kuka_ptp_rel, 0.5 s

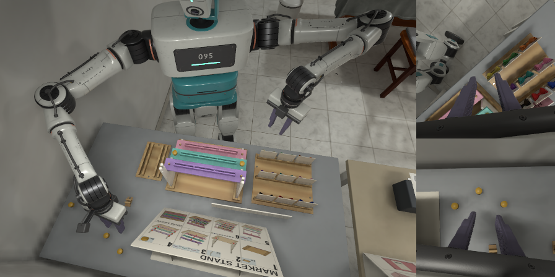R joints 94 51 -108 78 81 -66 -121, 597 -393 897, 26 -13 -96, -47 -88 0, 43. L joints 126 63 -118 132 105 -84 14, 329 249 1008, 0 0 -100, 77 63 0, 40. Torso joints 386. Base. Camera 723 -49 1730, -47 4 -88, 12 99 -2

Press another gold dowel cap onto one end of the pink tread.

R: PTP_REL {A1 -8.48, A2 -10.08, A3 3.57, A4 -22.16, A5 3.17, A6 10.32, A7 -20.25}
L: PTP_REL {A1 0.05, A2 0.07, A3 0.02, A4 0.12, A5 0.00, A6 -0.02, A7 0.07}
